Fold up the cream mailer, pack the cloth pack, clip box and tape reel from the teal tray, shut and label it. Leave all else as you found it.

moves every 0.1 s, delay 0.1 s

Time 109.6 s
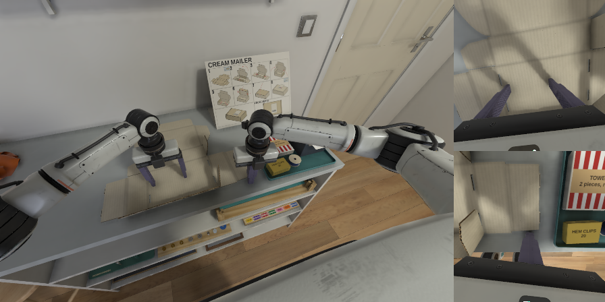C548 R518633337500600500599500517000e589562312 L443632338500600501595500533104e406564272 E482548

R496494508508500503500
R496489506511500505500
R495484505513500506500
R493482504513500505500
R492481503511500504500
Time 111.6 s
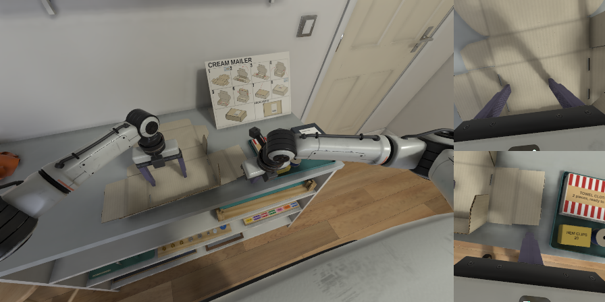C548 R521630336490596526594500534000e601559305 L443632338500600501594500533104e407564272 E482548

R497507515502498500500
R496506515
R496501511501500501500
R495493507508500503500
R495487503514500505500
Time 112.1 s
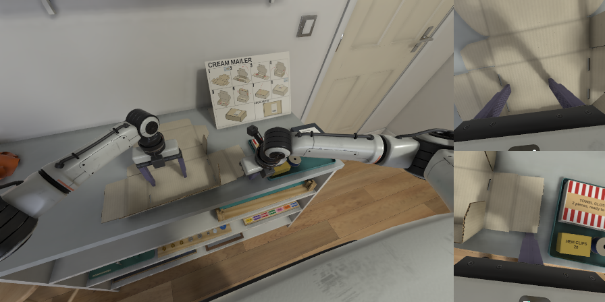C548 R519632341489595528593500536000e599560306 L443632338500600501594500533104e407564272 E482548

R492482502517500507500
R489478500517500507500
R483475499514500506500
R478474498510500504500
R471476496e477506515
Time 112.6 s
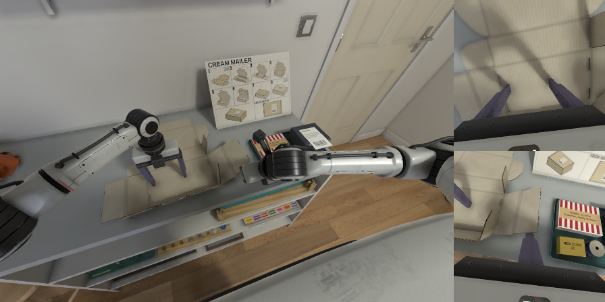C548 R515621341480582554594500535000e603561302 L443632338500600501594500533103e406564272 E482548

R465480495502499501500e467506520
R461486494e461509521
R461492492
R463496491499500500500
R470498490
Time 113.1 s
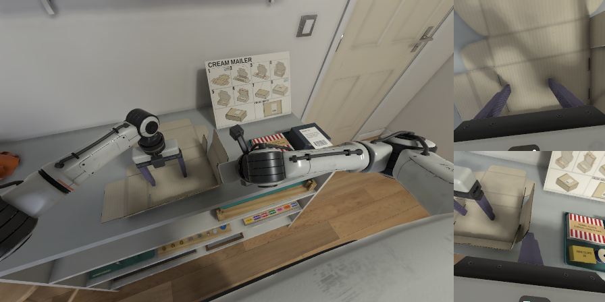C548 R497611337478578558593500536000e586566311 L443632338500600501594500533103e406564272 E482548

R491495486497500499500
R510491483494500498500
R508491489489501497500
R495494496485502495500
R485496500483503494500e472489512
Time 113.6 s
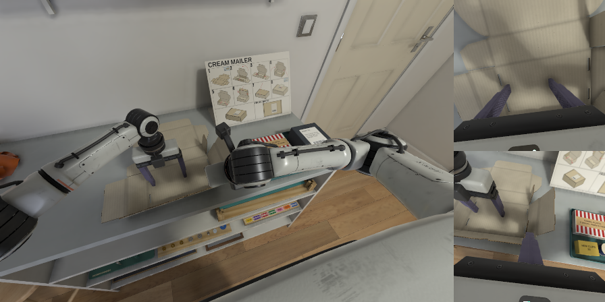C548 R493607329480584551594501535000e577567314 L443632338500600501594500533103e406564272 E482548

R480497502483503495500e470484513 L500512496
R479497504483503495500e471480513 L499493496499500499500
R478497505483503495535e470480511 L498471495499498499460
R474500509484501495500e466485507 L495453492502498496500
R469507515486498495540e461491503 L493452484503499493460
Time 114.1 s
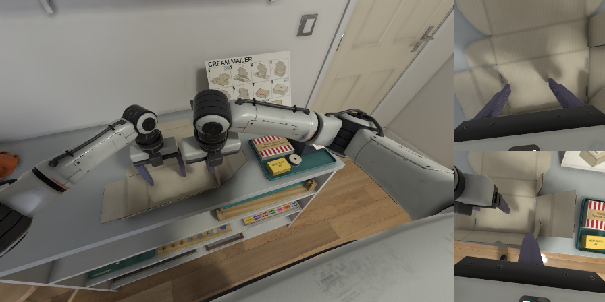C548 R483605330492597522596501529000e561558320 L443627336500600500594500535104e405562271 E482548

R466515522489496496540 L490463472503499491500
R467522525492496497540 L488474462503499489460
R474532522495496498540 L489487455503500488460e459505454
R481541517498497499535 L490497451502501489460
R487546512500499500500 L491502449502500490460
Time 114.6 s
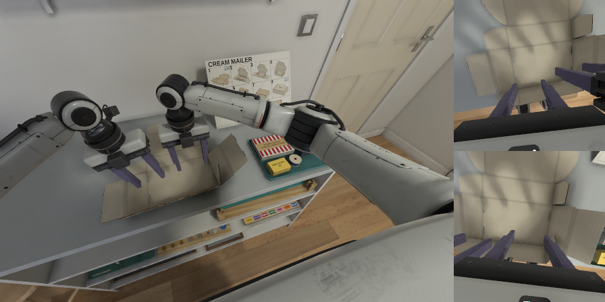C548 R466614340500600500594500535088e538555319 L438609319517598508592481536064e385561254 E482548

R492543509 L492505450502500491460
R497532505 L492514458502500493474
R500520503 L493525469501500494500
R500515501 L495535484
R500515501 L496538495
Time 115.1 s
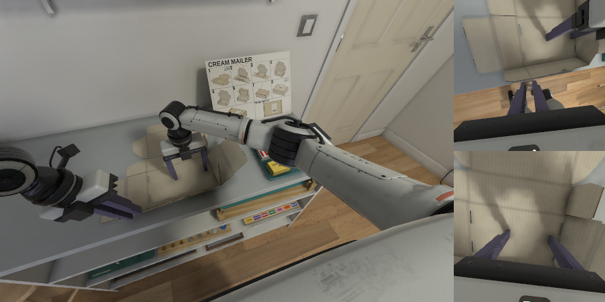C548 R462632344500600499593500536104e531561315 L433615296531594513588466534007e372562225 E482548

R501516501 L497526500
L498510501
L499502502
hold
hold
hold
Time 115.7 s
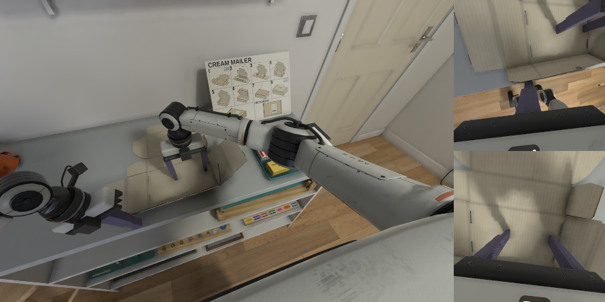C548 R462632345500600500593500536104e531561315 L432625295532594512587466534000e372565222 E482548

L499501503
hold
L499502503
hold
hold
hold
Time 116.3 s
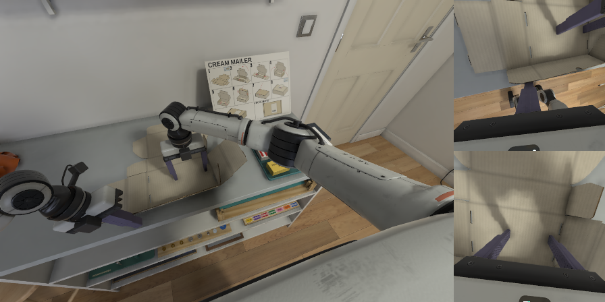C548 R462632345500600500593500536104e531561315 L432625295532594512588466534000e372565223 E482548

L485503509
L472505518
L473504527
L482503534
L495502538500500500500
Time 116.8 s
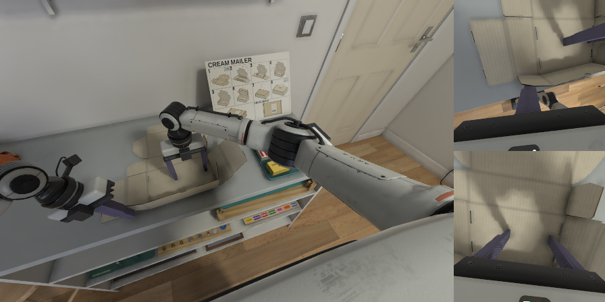C548 R462632345500600500593500536104e531561315 L423626304532594512587465534000e372565225 E482548

L506501538
L519501532e515504531
L529501525e515503527
L533501514
L534501503
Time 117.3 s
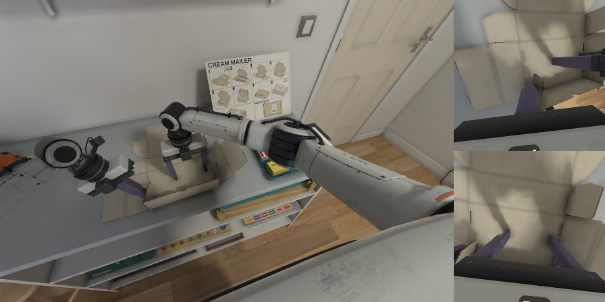C548 R462633345500600500593500536104e531562315 L431627320532594512588466534000e380568242 E482548

L529502494
L518502492
L491502501
L463502511
L450501513500500502500
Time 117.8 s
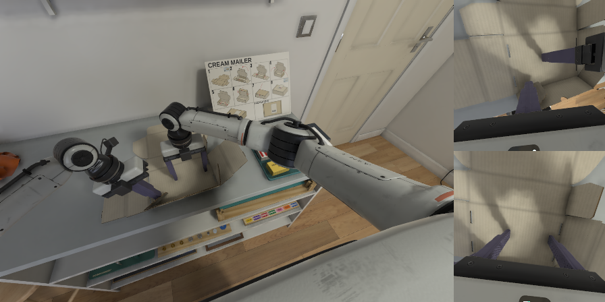C548 R462632345500600500593500536104e530562315 L437627319532594513588466534000e382570244 E482548

L450501512501499505500
L453501521502498508500
L456502532503498511500
L459504536503499514500
L460505535502499516500
